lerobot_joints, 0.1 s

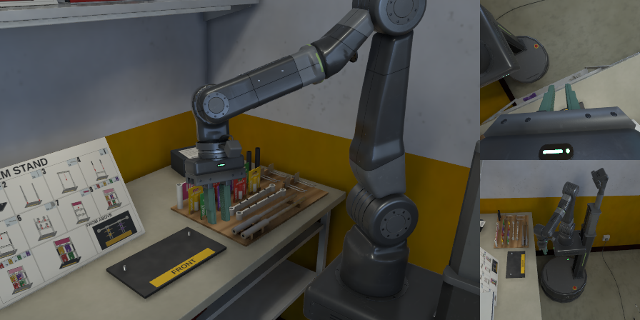R joints -52 13 97 15 71 67, 289 282 257, -20 15 -97, 34 94 7, 20. Torso joints 467. Base. Camera -225 886 708, 56 -73 -38, -79 -61 1
{"j1.pos": -52.1, "j2.pos": 13.0, "j3.pos": 96.6, "j4.pos": 15.2, "j5.pos": 71.5, "j6.pos": 66.7, "grip.pos": 18, "t1.pos": 467.3, "forward.pos": 0.0, "left.pos": 0.0, "turn_left.pos": 0.0}

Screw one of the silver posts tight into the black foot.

{"j1.pos": -42.9, "j2.pos": 12.7, "j3.pos": 100.5, "j4.pos": 19.8, "j5.pos": 70.3, "j6.pos": 62.6, "grip.pos": 18, "t1.pos": 467.3, "forward.pos": 0.1, "left.pos": -0.2, "turn_left.pos": 0.0}
